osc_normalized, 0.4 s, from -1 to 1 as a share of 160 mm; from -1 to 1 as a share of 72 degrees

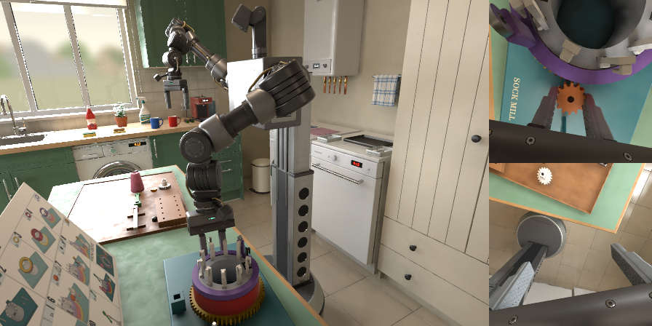R 372 -228 346, 0 0 -100, 50 -87 0, 110. L 479 532 47, 2 17 -98, 100 -10 0, 34. Base. Camera 650 1113 482, -39 -87 -31, -90 43 -4

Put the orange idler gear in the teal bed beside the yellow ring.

[0.000, 0.000, 0.000, 0.000, 0.000, 0.000, -1.00, 0.001, 0.001, -0.064, 0.000, 0.000, 0.000, 1.00, 0.000, 0.000, 0.000]
